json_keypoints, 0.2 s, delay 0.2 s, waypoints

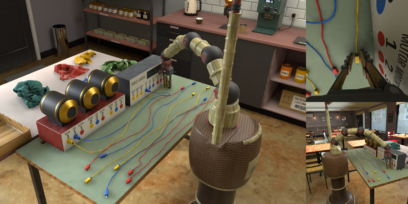R 702 -413 23, 2 -18 -98, 99 -12 4, 24. Base. Camera -507 1333 1135, 53 -68 -51, -78 -62 1
{"arm": {"points": [699.4, -390.9, 140.5, 680.0, -409.8, 21.6, 724.0, -415.3, 23.5]}, "base": [0.0, 0.0, 0.000]}

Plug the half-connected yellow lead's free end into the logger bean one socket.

{"arm": {"points": [699.6, -390.7, 139.2, 691.7, -411.4, 20.8, 712.0, -413.9, 21.6]}, "base": [0.3, 0.0, -0.001]}
